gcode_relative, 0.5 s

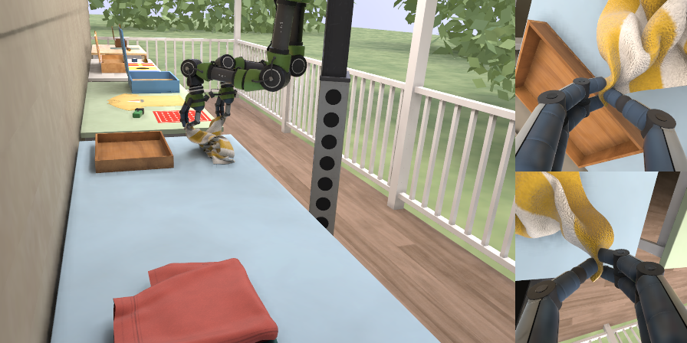R 374 -41 138, 26 -28 -92, 62 -68 38, 0, tips 0 -11 144, 12 3 146, -12 4 146. L 477 148 138, 39 -20 -90, -81 39 -44, 0, tips 0 10 144, 12 -3 146, -12 -1 145. Base. Camera -95 1927 598, 14 -93 -34, -99 -16 4

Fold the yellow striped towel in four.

T1 G91 G1 X11.3 Y1.0 Z34.5 A-6.1 B-7.4 C12.3 S0.0
T2 G91 G1 X-3.2 Y19.4 Z34.0 A-3.1 B-7.1 C4.6 S0.0
